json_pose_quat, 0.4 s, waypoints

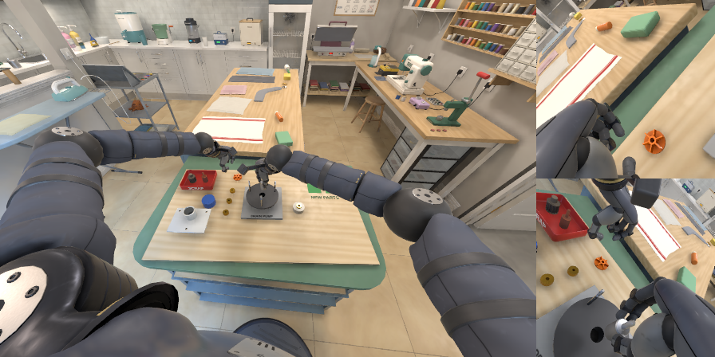R 556 226 144, 0 -1 -100, 74 68 -1, 16, tips 15 31 124, 23 63 125, 6 62 125, -10 43 56, -22 41 51. L 620 421 104, 0 0 -100, -100 -7 0, 16, tips 17 -25 106, 17 -69 108, 7 -44 74, -10 -41 65, -22 -40 59. Base. Head 22 46. Camera 125 31 651, 65 26 -72, 38 -93 0
{"right": {"position": [0.556, 0.226, 0.144], "rotation": [0.000, 0.402, 0.916, -0.003], "gripper": 0.016, "thumb": [0.015, 0.031, 0.124], "index": [0.023, 0.063, 0.125], "middle": [0.006, 0.062, 0.125], "ring": [-0.010, 0.043, 0.056], "little": [-0.022, 0.041, 0.051]}, "left": {"position": [0.620, 0.421, 0.104], "rotation": [0.000, -0.730, 0.683, -0.001], "gripper": 0.016, "thumb": [0.017, -0.025, 0.106], "index": [0.017, -0.069, 0.108], "middle": [0.007, -0.044, 0.074], "ring": [-0.010, -0.041, 0.065], "little": [-0.022, -0.040, 0.059]}, "base": [0.000, 0.000, 0.000], "head": [0.385, 0.799]}

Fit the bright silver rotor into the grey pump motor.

{"right": {"position": [0.551, 0.231, 0.112], "rotation": [0.000, 0.400, 0.916, -0.002], "gripper": 0.002, "thumb": [0.016, 0.046, 0.119], "index": [0.022, 0.056, 0.123], "middle": [0.006, 0.054, 0.122], "ring": [-0.011, 0.044, 0.055], "little": [-0.021, 0.041, 0.051]}, "left": {"rotation": [0.000, -0.731, 0.683, -0.003], "thumb": [0.017, -0.024, 0.106], "middle": [0.007, -0.043, 0.074], "little": [-0.021, -0.039, 0.059]}, "base": [0.000, 0.000, -0.001]}
